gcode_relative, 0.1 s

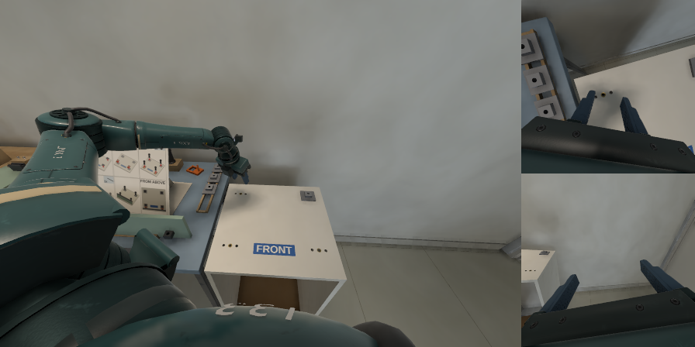R 245 -426 982, 96 24 -12, 26 -89 38, 110. L 489 392 807, 32 0 -95, 2 -100 0, 46. Base. Head 33 39. Camera 101 47 1248, 65 42 -63, 54 -84 0

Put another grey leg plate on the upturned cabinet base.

T2 G91 G1 X-12.9 Y21.0 Z-3.4 A-0.2 B0.1 C5.2 S45.9
